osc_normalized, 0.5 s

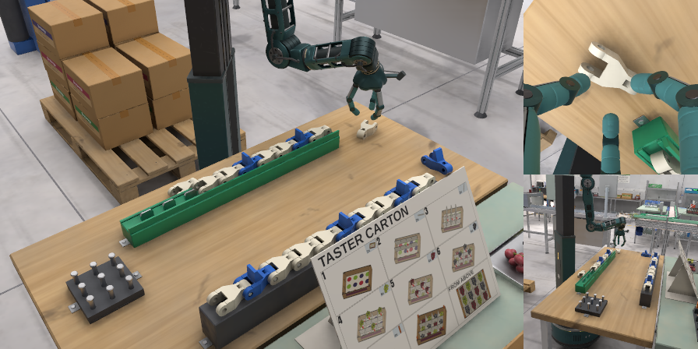R 375 -66 83, 2 4 -100, -44 -90 -4, 46, tips 0 -32 153, 27 16 153, -27 16 152. Base. Camera 262 -1548 921, -12 80 -59, 99 13 -4

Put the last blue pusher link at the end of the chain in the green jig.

[-0.006, -0.007, -0.140, 0.001, -0.001, -0.014, 0.38, 0.000, 0.000, 0.000, 0.000, 0.000, 0.000, 0.000, 0.000, 0.000, 0.000, 0.000, 0.000]
